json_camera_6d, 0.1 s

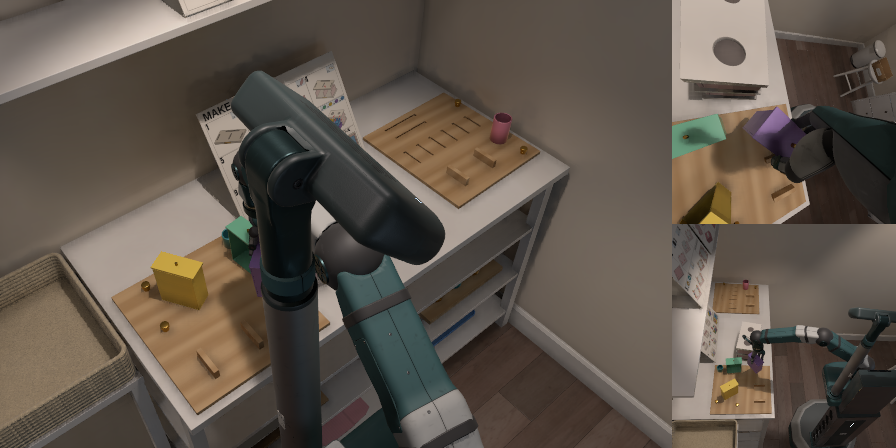R -160 62 1322, -53 54 65, 81 55 21, 0, tips 16 39 122, 23 53 116, 4 53 112. Base. Camera 1980, 0 -69 -73
{"arm": {"position": [-0.160, 0.062, 1.322], "rotation": [0.246, -0.635, 0.732, 0.809, 0.551, 0.206], "gripper": 0.000, "thumb": [0.016, 0.039, 0.122], "index": [0.023, 0.053, 0.116], "middle": [0.004, 0.053, 0.112]}, "base": [0.000, 0.000, 0.000]}

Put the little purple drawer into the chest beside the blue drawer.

{"arm": {"position": [-0.158, 0.048, 1.295], "rotation": [0.065, -0.728, 0.682, 0.794, 0.452, 0.406], "gripper": 0.000, "thumb": [0.021, 0.068, 0.106], "index": [0.021, 0.043, 0.112], "middle": [0.005, 0.044, 0.108]}, "base": [0.000, 0.000, 0.000]}
